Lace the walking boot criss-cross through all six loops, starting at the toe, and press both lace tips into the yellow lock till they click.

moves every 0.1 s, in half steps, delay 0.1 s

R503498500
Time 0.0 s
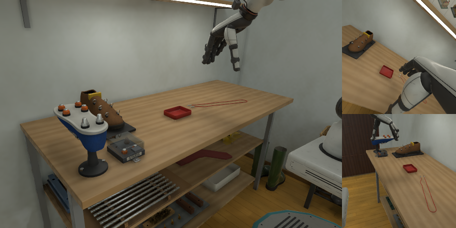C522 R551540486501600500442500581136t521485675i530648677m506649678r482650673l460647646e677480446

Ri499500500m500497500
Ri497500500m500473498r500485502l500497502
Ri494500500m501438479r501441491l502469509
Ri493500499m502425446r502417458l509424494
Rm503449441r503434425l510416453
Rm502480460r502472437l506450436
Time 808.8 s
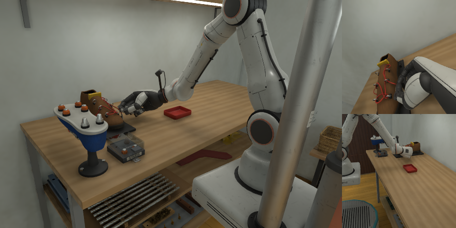C522 R449599490424545453453512588000t524559655i526576658m509562596r486559585l469557577e554491436

hold
hold
hold
hold
hold
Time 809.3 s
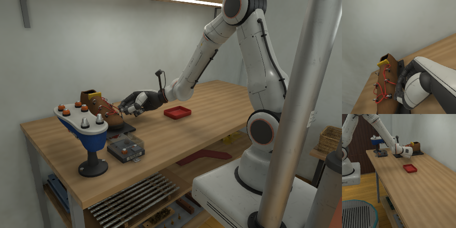C522 R449599490424545453453512588000t524559655i526576658m509562596r485559586l469557577e554491436

hold
hold
hold
hold
hold
hold
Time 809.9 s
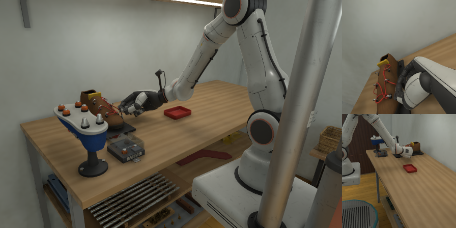C522 R449599490424545453453512588000t524559655i526576658m509562596r485559586l469557577e554491436

hold
R506496497500504497500
R509492498500508492500
R513486496502514485500
R517484495504518478500
R519482494503518476500
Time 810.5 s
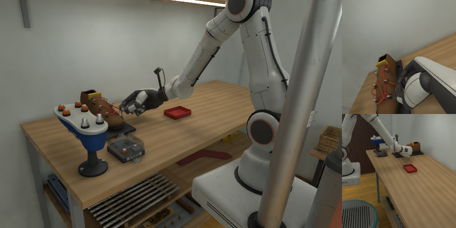C522 R451598490425552460462515591000t524559655i526576658m509562596r485559586l469557577e558486428

R517484495500516476500t501504498i501495497m500501499r500500499
R514488498494512478500i501494497m500501498r500501498l501500499
R511492498491506481500t501505497m500501497r500501497l501501498
R509494498490502483500i501493496m500501497r500501497l501501497
R507498496490502483500m500501497r500501497l500501497
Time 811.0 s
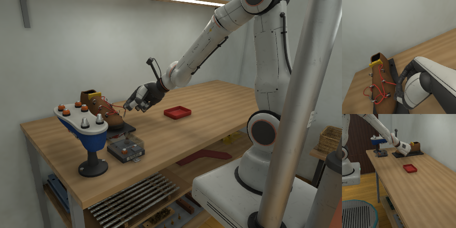C522 R455595490432565465476525594000t524559655i526576658m509563593r486559583l469558576e562483419

R506496497492504483500i501494496m500500497r500501497
R509496498495504483500m500500498r500501498l500501498
R510496496499506482500
R509498495502508482500r500501499
R507498493505508485500m500500499
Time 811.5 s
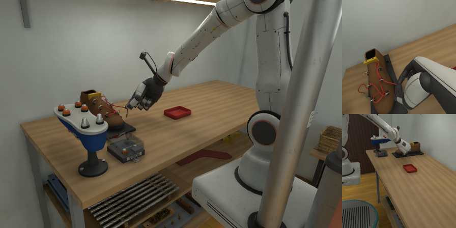C522 R457595489441573465486533593000t524559655i526576658m509564590r486561580l469559572e563482416

R507496493508510485500
R509496492509510486500
R510496493512510489500
R510498493513510494500
R510498493513510496500
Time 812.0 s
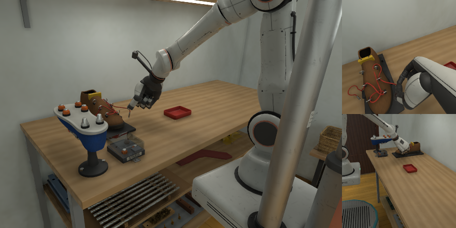C522 R460595488447582477498526597000t524559655i526576658m509564589r486561580l469559572e566481412

R510498493513508499500
R510498493513508502500
R512500492511508503500
R513500491510506502500
R517500490507508499500t501504498i501495497m500500501
